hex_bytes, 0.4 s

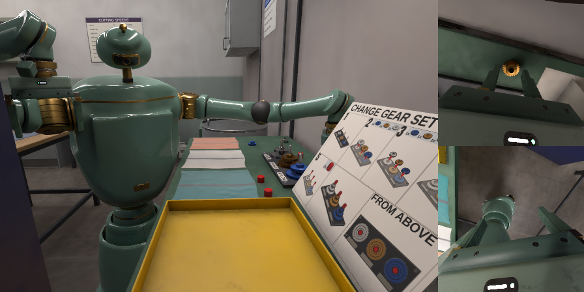R -401 102 556, 0 100 0, -81 0 -58, 110. L 386 276 742, 10 99 2, 4 1 -100, 46. Base. Camera 322, 0 26 97, 100 1 0

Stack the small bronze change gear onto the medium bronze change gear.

8008008008008008000007EC819913800800800960800800800
